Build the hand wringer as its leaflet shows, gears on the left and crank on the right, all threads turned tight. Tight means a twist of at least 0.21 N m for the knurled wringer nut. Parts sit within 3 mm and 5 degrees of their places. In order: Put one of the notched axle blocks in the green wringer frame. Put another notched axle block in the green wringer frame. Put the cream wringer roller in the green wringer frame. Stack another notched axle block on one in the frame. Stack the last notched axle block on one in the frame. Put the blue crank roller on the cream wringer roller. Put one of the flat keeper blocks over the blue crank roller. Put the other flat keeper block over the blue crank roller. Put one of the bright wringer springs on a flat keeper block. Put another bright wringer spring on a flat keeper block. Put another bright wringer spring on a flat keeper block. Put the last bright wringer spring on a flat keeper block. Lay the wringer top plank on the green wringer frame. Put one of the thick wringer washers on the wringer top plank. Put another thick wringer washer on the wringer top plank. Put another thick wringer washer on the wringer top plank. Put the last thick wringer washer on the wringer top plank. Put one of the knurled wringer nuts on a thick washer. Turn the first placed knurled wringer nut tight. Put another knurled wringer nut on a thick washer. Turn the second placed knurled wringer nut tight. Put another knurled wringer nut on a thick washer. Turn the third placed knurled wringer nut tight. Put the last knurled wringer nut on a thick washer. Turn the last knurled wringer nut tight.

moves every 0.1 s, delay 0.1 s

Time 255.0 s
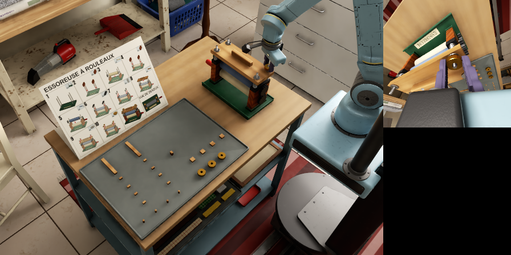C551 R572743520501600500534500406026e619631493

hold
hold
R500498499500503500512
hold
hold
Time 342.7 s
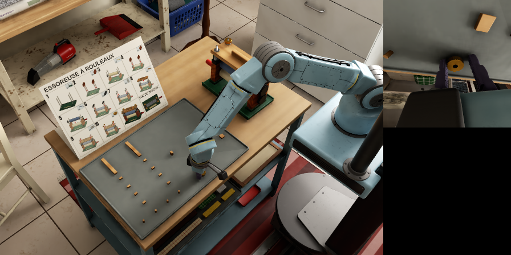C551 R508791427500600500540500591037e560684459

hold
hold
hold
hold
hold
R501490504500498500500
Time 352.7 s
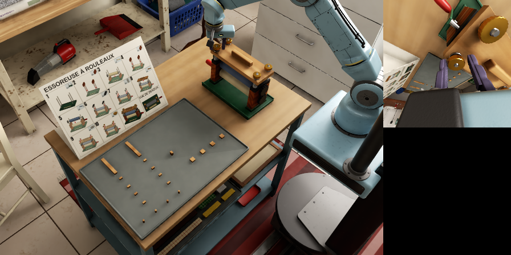C551 R522743545500600500599500515036e588656513

R505500493500443500500e512498514
R507500495500441500500
R507500495500443500500
R508500497500443500500
R508500500500445500500
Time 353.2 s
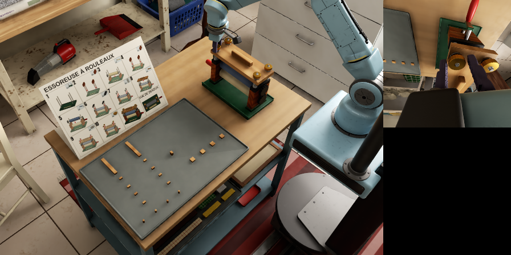C551 R525743541501600500531500595036e594655519

R508500501500447500500
R507501502500447501500
R507501504500447501500
R506500506500447500500
R505499506500448500500
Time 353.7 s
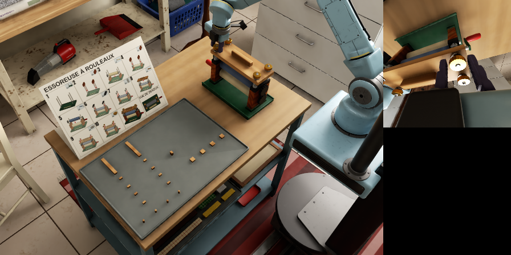C551 R529743542500600500435500576036e600655527

R503500507500449500500
R502500507500449500500e507509518
R500501507500450500500e507512520
R499500508500452500500e508517525
R497500505500462500500e505516520
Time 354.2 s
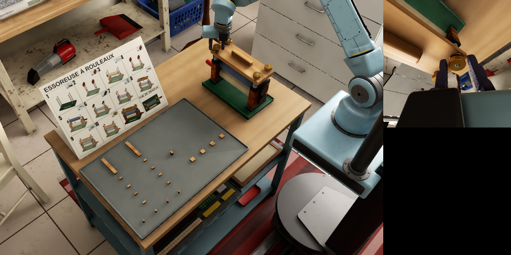C551 R530743546500600501401500488036e604659536

R496500503499475500464
R497500500500487500500
R498500500500496500500
R500500500
hold
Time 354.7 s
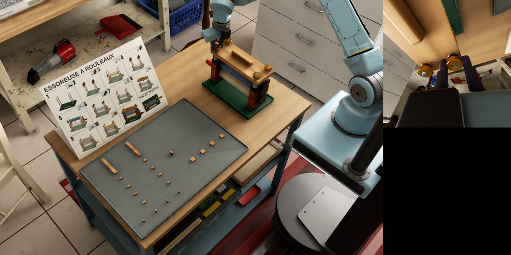C551 R529743547500600500414500449026e605664541

hold
R501500500500504500500
R501501498500521500500e494487483
R502500496500540500500e491482474
R501500494500550500500e493486478
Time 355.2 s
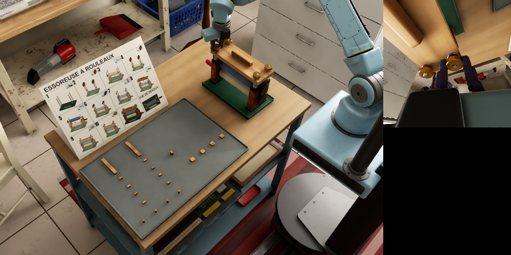C551 R529743547500600500408500460026e604661538

R500500494500550500500e494491484
R499500494500551499500
R498500495500552499500
R498500495500552500500
R497500496500552500500
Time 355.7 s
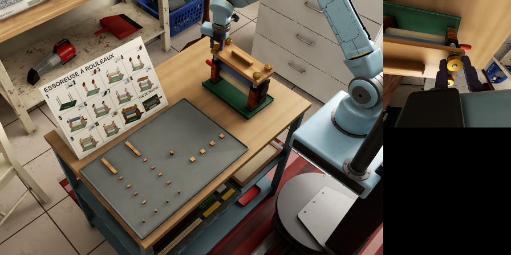C551 R529743544500600500415500553026e600656529

R496500497500553499500
R496500498500554499500
R495500498500554500500
R495500500500555500500
R496500501499556500500
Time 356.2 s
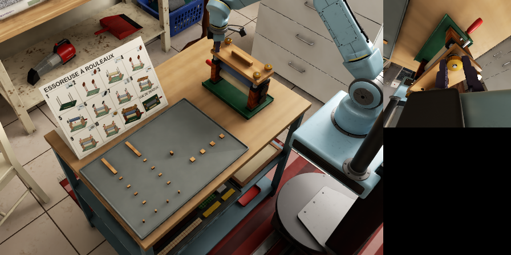C551 R526743542500600501498499600026e595654520

R496500502499557500500
R497500503499557499500
R498501504499559499500e490502491
R499501505499558500500e492502491
R500501505499557500500e492502490
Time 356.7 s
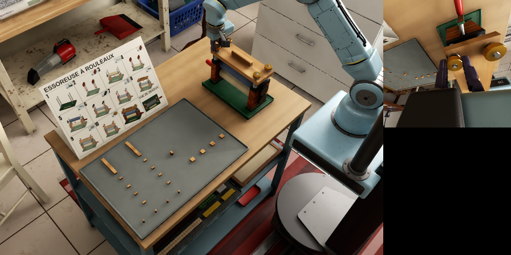C551 R523743544500600501588500548026e589655513

R501501505499557500500
R503501505499557500500
R504501505499558500500
R505501504499559500500
R506501503499558500500
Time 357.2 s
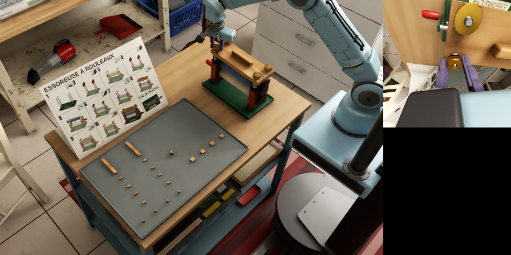C551 R523743547500600501583500445026e585656507

R507501502499558500500
R507501501500558500500
R507501500500551500500
R505501499499541500500
R504501499499525500500
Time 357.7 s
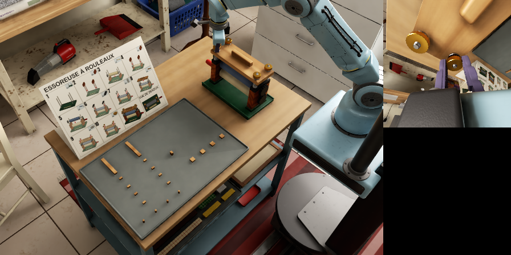C551 R527743549500600500492500400026e581656499

R502500499500510500500
hold
hold
R501500500500499499510
hold
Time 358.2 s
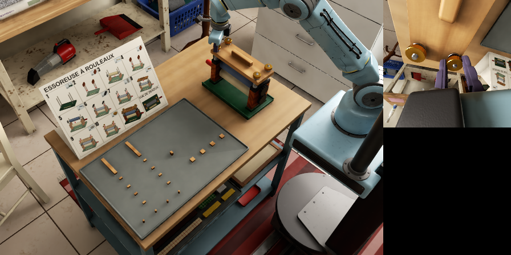C551 R527743548500600500469500405026e580656496

hold
hold
hold
R500501502500496500500
R499500504500490500500
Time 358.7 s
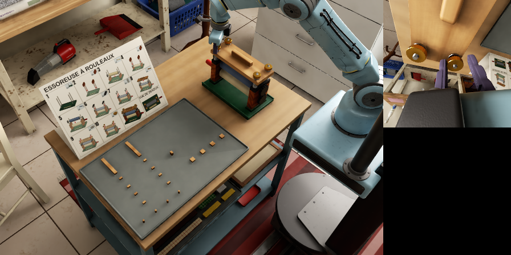C551 R528743549501600501470501405036e580657496

R496500503500473500500
R493500501500454500500
R492500499500444500500
R492500497500442500500
R492500495500441500500e508499518
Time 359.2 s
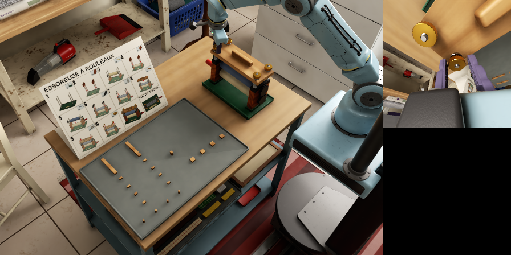C551 R525744549500600501531500405036e582657502

R493499494500442500500
R496499493500443500500
R497500491500441500500
R499500491500441500500
R501500492500442500500
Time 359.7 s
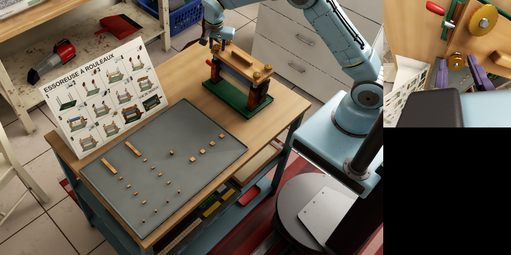C551 R522743546500600500599500486036e586656510

R503500492500442500500
R505500493500443500500
R506500494500442500500
R507500495500441500500
R508501497500443500500
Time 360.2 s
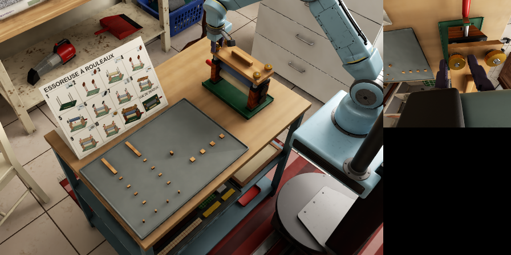C551 R524743542500600500557500582036e591654516

R508500499500444500500
R508500500500445500500
R508500502500447500500
R508500504500447500500
R506500505500447500500
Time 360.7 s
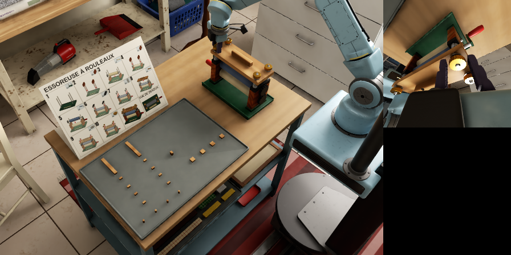C551 R528743541500600500456500590036e597654523

R504500506500448500500e511506518
R503500507500449500500
R503500508500450500500
R501500507500450500500
R499500508499449500500
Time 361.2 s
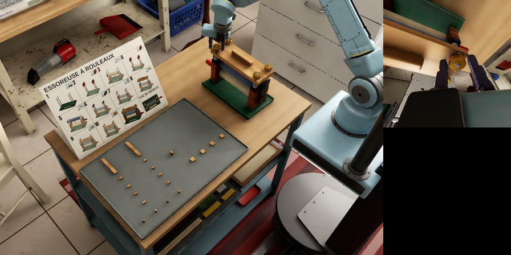C551 R530743545501600500401501514036e602657532

R497500506499459500500
R496501503500471500464
R497500500500484500500
hold
hold
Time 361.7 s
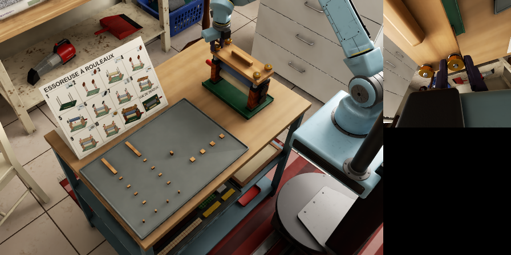C551 R529743547501600500414501449027e603660537

hold
R501500499500516500500
R501500496500536500500
R501500495500548500500
R500500495500551500500
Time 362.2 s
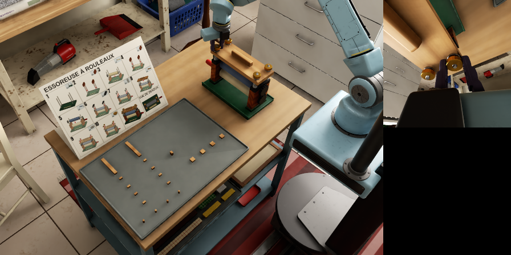C551 R529743546501600500404500472026e602659535

R500500495501551500500e496493488
R499500495501552500500
R498500495500553500500
R497500496500553500500
R497500497500554500500
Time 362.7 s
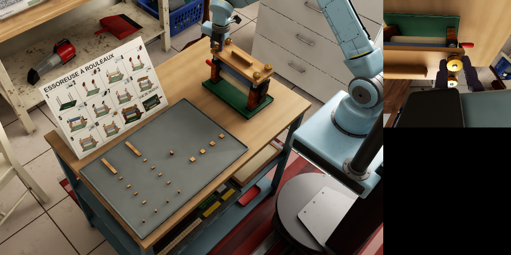C551 R528744543500600500422500563026e600656528

R496500498500554499500
R496500498500554499500
R496500500500555499500
R496500501500556499500
R496500502500557499500
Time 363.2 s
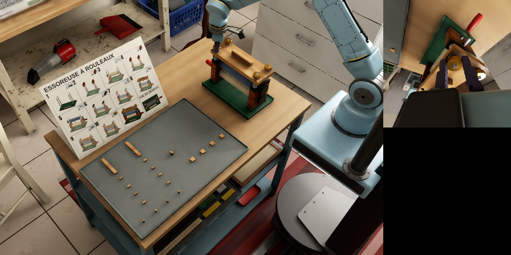C551 R525744542500600500513500599026e594654520

R497500503500557499500
R498500504499557499500
R499500505499559500500
R500500505499559500500e492502491
R501500505499557500500e493502491
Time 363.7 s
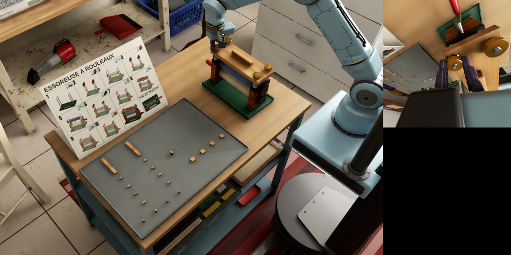C551 R523744545500600500594500534026e588655512

R502500505499559500500e492502489
R504500505499558500500e493501488
R505500504499558500500e493501488
R506500503499559500500e493501487
R506500502499557500500e493501486
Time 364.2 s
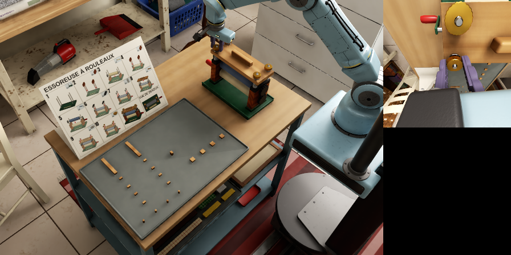C551 R524744548500600500573500432026e584656506

R507500501499558500500e493501485
R507500500499554500500e493501485
R506500499499546500500e494501487
R504500499500532500500e496501492
R502500499500513500500e498500497
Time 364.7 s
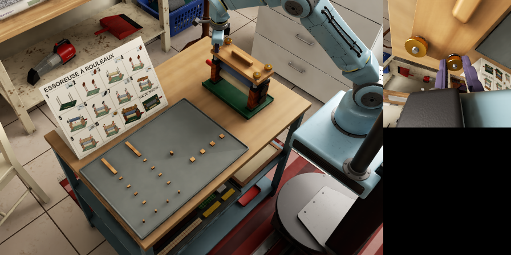C551 R527744549500600500481500402026e581656498

R501500500
hold
hold
R501500500499500500510
hold
R500500500
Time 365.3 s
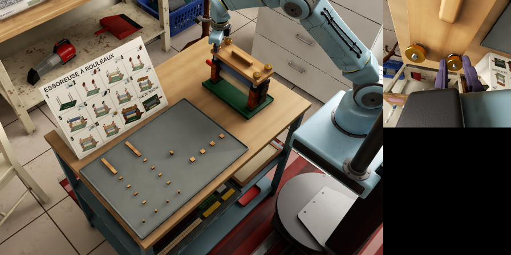C551 R527744549500600500470500405027e580656497

hold
R500500501500497500500
R500500503500492500500
R498500504501478500500
R494500503501459500500
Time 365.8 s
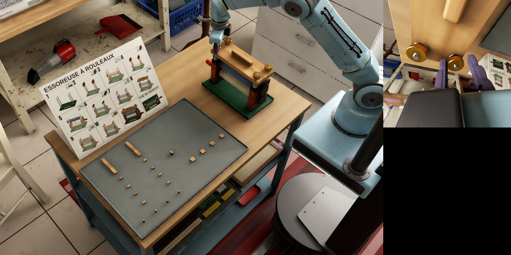C551 R527744549500600500475500403036e581656498

R492500499500447500500
R492500498500443500500
R492500496500442500500
R493500494500441500500
R495500493500442500500
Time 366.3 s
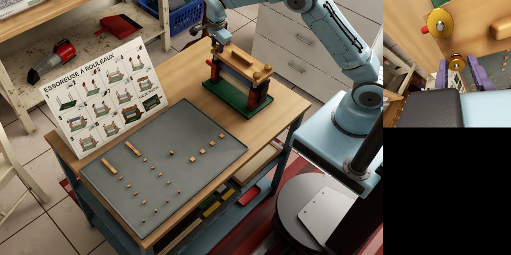C551 R524744549500600500564500423036e583656506

R497500492500442500500
R498500491500442500500
R500500491500441500500
R502500492501443500500
R504500493501443500500
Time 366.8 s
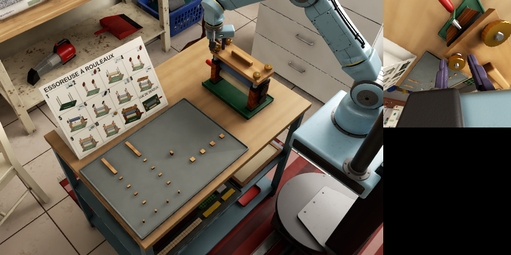C551 R522744544500600500597500524036e587656512

R506500493500442500500
R507500495500443500500e513498516
R508500497500443500500
R508500498500444500500
R508501499500445500500
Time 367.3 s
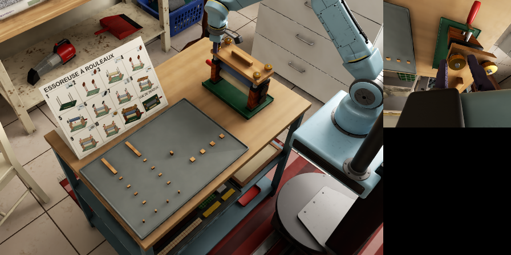C551 R525744541500600500523500597036e594654519

R508500502500445500500
R508500504500447500500
R507500505500447500500
R505500505500447500500
R504501506500448500500
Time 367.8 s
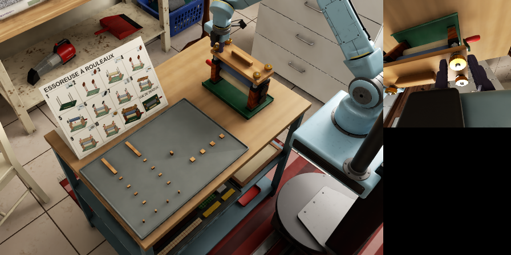C551 R529744542500600500429500570036e600655527

R503500507500449500500
R501500508499450500500
R499500508499450500500
R498501507500455500500e505513518
R497500503500468500500e504514517
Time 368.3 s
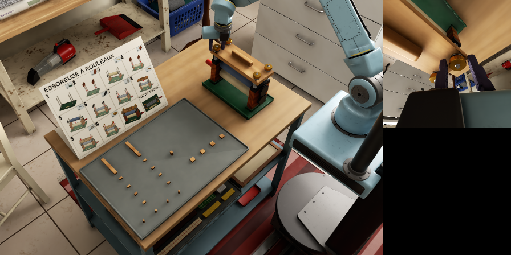C551 R530744546500600500402500480036e603659535

R496500502500480500464
hold
R499500499500498500500
hold
hold
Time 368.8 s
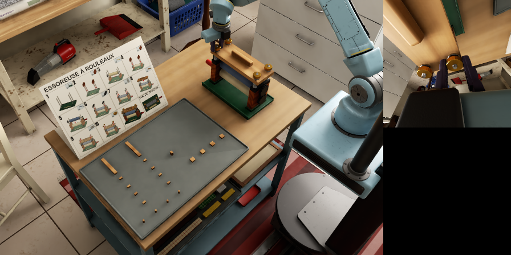C551 R529744547500600500414500449026e604662539

hold
R501500499500510500500e498495494
R502500497500530500500
R502500495500545500500
R501500495500550500500
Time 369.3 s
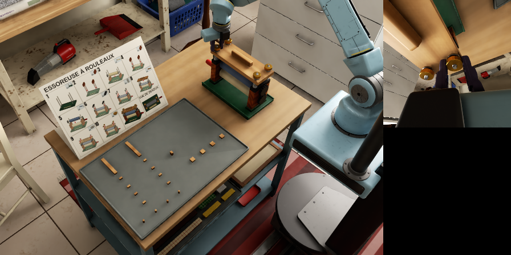C551 R529744546500600500406500467026e603661537

R500500494500551500500
R499500495500552500500
R498500495500553500500
R498500496500552500500
R497500496500552500500
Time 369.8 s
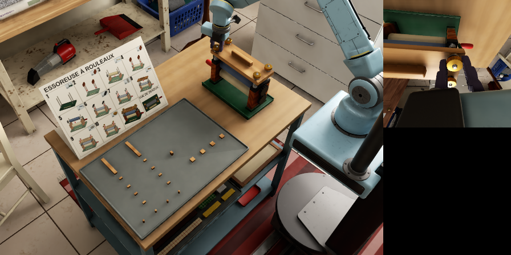C551 R529744543500600500420500559026e600656529

R496500497500553499500
R496500498500554499500
R495500499500555499500
R495500501500556499500
R496500502500555500500
